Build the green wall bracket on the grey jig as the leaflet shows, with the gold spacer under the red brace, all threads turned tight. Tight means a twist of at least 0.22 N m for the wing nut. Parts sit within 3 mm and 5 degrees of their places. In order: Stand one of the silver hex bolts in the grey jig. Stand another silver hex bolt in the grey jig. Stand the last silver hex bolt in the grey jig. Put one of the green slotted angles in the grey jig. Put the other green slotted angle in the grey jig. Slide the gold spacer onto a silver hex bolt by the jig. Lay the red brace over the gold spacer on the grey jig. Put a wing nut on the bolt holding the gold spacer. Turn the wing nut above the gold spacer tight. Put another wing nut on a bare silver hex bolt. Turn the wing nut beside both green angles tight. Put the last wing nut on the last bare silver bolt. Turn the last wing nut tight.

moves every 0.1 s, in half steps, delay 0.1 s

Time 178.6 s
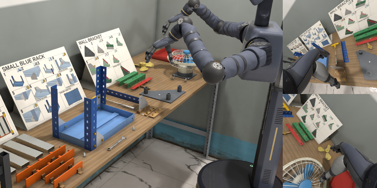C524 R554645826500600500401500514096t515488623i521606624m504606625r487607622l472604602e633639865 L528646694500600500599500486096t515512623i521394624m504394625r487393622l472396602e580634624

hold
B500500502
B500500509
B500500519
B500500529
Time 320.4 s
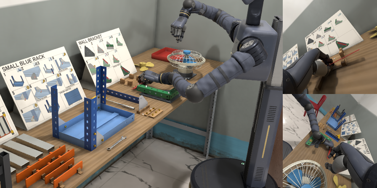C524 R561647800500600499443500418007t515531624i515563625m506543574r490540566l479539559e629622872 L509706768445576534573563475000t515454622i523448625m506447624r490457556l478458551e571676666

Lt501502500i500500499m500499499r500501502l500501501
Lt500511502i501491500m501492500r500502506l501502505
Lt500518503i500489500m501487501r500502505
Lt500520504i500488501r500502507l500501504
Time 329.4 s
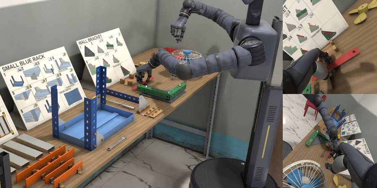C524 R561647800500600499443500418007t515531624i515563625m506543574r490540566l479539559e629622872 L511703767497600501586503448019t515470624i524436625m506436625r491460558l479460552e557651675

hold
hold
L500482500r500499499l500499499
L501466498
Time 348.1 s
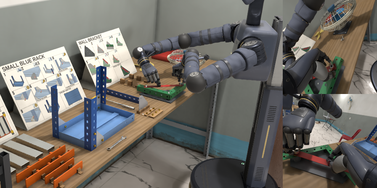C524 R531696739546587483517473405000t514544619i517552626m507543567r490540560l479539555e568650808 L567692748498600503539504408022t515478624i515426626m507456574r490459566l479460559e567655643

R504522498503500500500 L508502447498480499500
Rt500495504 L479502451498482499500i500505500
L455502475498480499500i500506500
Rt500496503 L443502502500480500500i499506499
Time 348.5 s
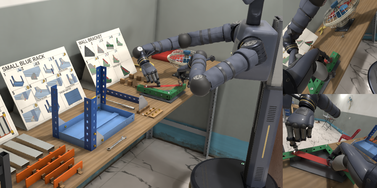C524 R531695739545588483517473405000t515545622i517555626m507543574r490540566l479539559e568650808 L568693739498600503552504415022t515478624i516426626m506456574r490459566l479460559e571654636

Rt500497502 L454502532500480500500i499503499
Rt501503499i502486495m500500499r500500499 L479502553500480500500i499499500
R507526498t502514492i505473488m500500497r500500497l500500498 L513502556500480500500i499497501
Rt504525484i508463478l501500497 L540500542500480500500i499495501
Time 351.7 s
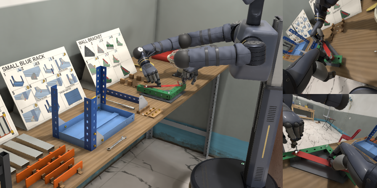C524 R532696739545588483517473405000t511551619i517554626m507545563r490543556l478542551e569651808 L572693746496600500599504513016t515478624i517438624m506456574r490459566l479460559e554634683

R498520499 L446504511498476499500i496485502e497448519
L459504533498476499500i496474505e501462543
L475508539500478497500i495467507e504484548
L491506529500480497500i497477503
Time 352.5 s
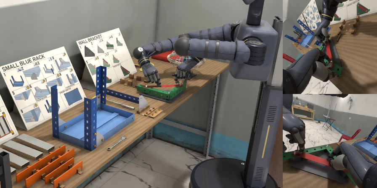C524 R532696739545588483517473405000t511551619i517552626m507545563r490543556l478542551e569651809 L564693751496600499591504540023t515478624i515424626m506456574r490459566l479460559e554627692

L495480493491488516500i500502499e507474532
hold
hold
Ri506470481
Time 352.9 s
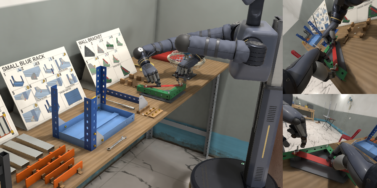C524 R532697738545588483517473405000t509553618i518544623m507545563r490543556l478542551e569651808 L563689748487599493586514548020t515478624i515429625m507456574r490459566l479460559e555624697

Ri506473482
R497514513
L498502506
L496504507
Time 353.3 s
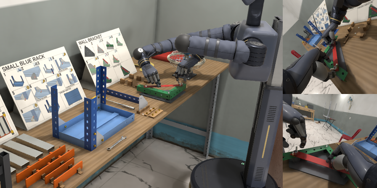C524 R532697738546587484517473405000t509554618i518543623m507545563r490543556l478542551e569651808 L563689748487599493586514548020t515478624i515429625m507456574r490459566l479460559e555624697

hold
Rt509516492i505475484m500500499r500500499l500500499
Rt507509497i504483489m500501497r500501498l500501498
Rt506501502i503491494
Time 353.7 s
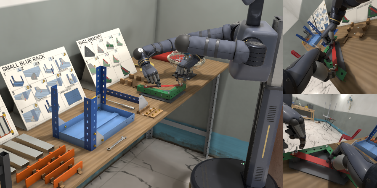C524 R532697738546587484517473405000t509553618i518543623m507546562r490543555l478542550e569651808 L563689749487599493587514548020t515478624i515429625m507456574r490459566l479460559e555624697

R497514510t505493505i501499498r500501498l500501498 L497502500t500499500
Rt505489506i501503500m500499500r500500499l500500501 L497502500500508500500t500495500i500504500e496504489
Rt506495503i502495498m500498503r500499503l501498503 L497502500498524499500e494514476
Rt508507497i504482491m500498505l501498504 L498504499500536500500t500495500i500504500e493492471
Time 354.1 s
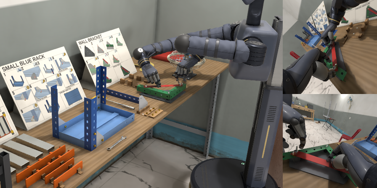C524 R532697738545588483517473405000t509554619i519547623m507546561r490543554l478542550e569651808 L563689749487599494590514541016t515474624i515431625m507456574r490459566l479460559e555625695

Rt509518489i506470482m500498503r500499503 L500504500500542500500t500495500i500504500e495462472
Ri505471481m500499502l501500500 L500500500500540500500i500504500
R497514510i507473482m500500501r500500499 L499502502500534500500i500502500
Rt510517489i506473483m500500501l500501499 L496506502500524500500t501494498i501506498m500500498r500500498l500500499
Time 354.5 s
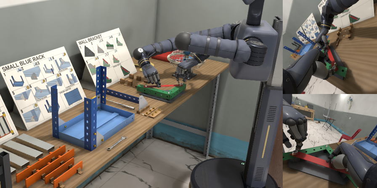C524 R532697737546587484517473405000t509555618i518543622m506545562r490543557l479541552e569651808 L563690749486599498598514514009t515470625i515435625m507456574r490459566l479460559e554619690

L497514500498514499500t500498500i500501500m499500500r500501500l500501500
Rm500500501 L499518502498512499500t500495499i500505499m500500499r500500499l500500499
Ri506474482 L497518503501516498500t500493498i501507498m500500497r500500497l501500497
L497514500501526498500t500502500i500498500m500500501r500500501l501500501
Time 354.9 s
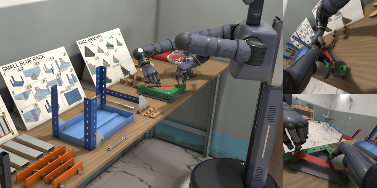C524 R532697738546587484517473405000t509554618i518543623m506546562r490543556l478542551e569651808 L563693749486599500599514503001t515464623i516440624m506456572r490459565l478461558e554620687

Rt509513494i506477485m500500499r500501498l500500499 L498510499500538500500t499505501i499496501
Rt507506498i504485490m500501498l500501498 L497506500500550500500i499494503m500500502r500500502l500500502
Rt506498503i502493495m500501498r500501498 L496504502500560500500t500503501m500500501e503462437
Rt505491506i501502499m500501498r499501498l500501498 L496502499500572500500i500500501e511452425
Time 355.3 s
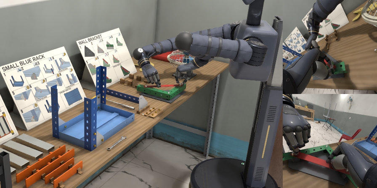C524 R532697738546587484517473405000t508553619i518543622m506547561r490544555l478543549e569651808 L563694749487599504594514468008t515469624i515435626m506457574r490460566l479461559e554615677

Rt505489506i501504500m500499501r499500500l500500501 L496500499500584500500i500501499
Rt506495503i502496498m500498504r500499503l501498503 L496500499501592498500i500502499e525460400
Rt508507496i504482491m500497505r500498504l501498504 L497500500501594498500i501503499
Rt508518488i505471482m500498503l501499502 L499500504501596498500t494499500i501504499e526450454
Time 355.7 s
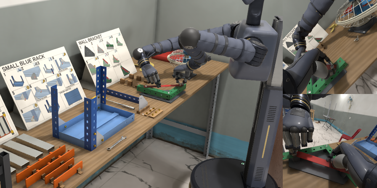C524 R532697738546588484517473405000t510554619i519545622m506546563r490543557l478541552e569651808 L562694748491599511557514419010t522470625i515434626m506456574r490460566l479461559e559606658

Rt508518488i505472482m500499501r500501500 L500500506501596498500
Rr500501499l500501499 L499500504501590498500t491499499i501506498
Rt509516490i506475483r500501498 L499500504501582498500t490499499
Rt510516490i506475484m500500501 L500500503498570499500i501508498
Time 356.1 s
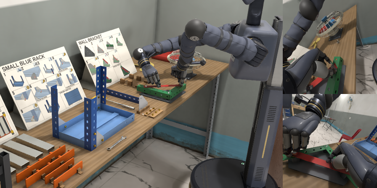C524 R532697737546587484517473405000t509555618i518542622m506545562r490543557l478542551e569651808 L562694748500599514497514401010t523470625i515433626m506456574r490460566l479461559e562595661

L500500503498556499500t489498499i501506498
L500500503500536497500t492494498i502509498m500500499r500500499
Ri506474483 Lt492489497i502513497m500500497r500500497l501500497
Rt508509496i504481488m500500498r500501498l500501498 L504500501501506498500t492487497i502514497
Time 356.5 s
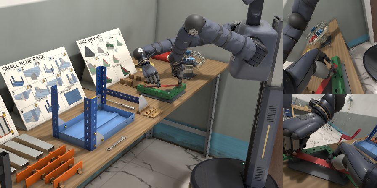C524 R532697737546587484517473405000t509555617i518542622m506546562r490543556l478542551e569651808 L561694748504599513471514405011t524470624i514432626m506456573r490460565l479461559e561593666

Rt507502501i503489493m500501498 Lt492488497m500500497r500500497
Rt506494505i502497497m500501498r500501498 Lt494490497m500500498l500500498
R497506513t505489506i501504500 L506502502498476499500t494495499i502512497m500500498r500500498
R498492512m500498502r500499502l501499502 L507502504498436499500t492501500i501506498m500500501r500500501l500500501
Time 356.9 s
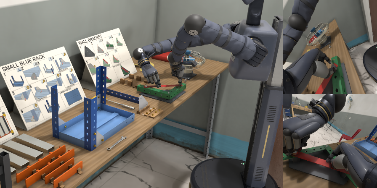C524 R532697738546587484517473405000t510554620i520546623m506547560r490544554l477543549e569651808 L561694748503599514477514404005t525465623i515435626m506456570r490460562l479461555e562593665

R502476510t505501499i501488494m500497505r500498504l501498503 L509496502500414500500t491508501i500498499m500501503r500500502l501501502
R500464506t507514491i504475486 L507490501500416500500t492508501i500494501r500499503l501501503e496538452
R499464502t509517490i505479488m500499503r500500501 L503480500500440500500t493508500i499493501m500500502r500500502l500500502e499520476
R499474502t509517491m500500501 L501472498500466500500t497504500m500499502r500500502e505492491
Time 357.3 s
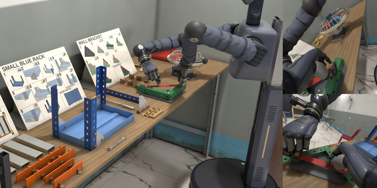C524 R532691739545588484517474405000t509552619i520536618m506544564r490542558l478541552e568648810 L562692748495599513532514406014t516474624i515432625m507457573r490460565l479461558e561599656

R500486500t509516491i504485491m500501500 L500476500500484500500t499501500i500499500l500500501e505482497
R501494498t509517491i504485491r500500499l501500499 L502488501l500500501e503490503
Rt510518490i504484490m500500499 Le502496501
R500500500t510519489i504482488l500501499
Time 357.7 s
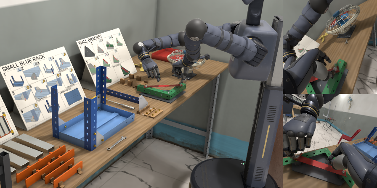C524 R532689739545588484517474405000t509553618i519536619m506545564r490543557l479541551e568647811 L562689748494599512538514409016t515475624i515431625m507456574r490460566l478461559e562597656

Rt508512495i503489493m500501497r500501498l500501498
Rt506500503i501502500
Rt505494505i500508502r499501498l500501498 L501500498
Rt505492506i500511503m501499500l500501500 L503498497
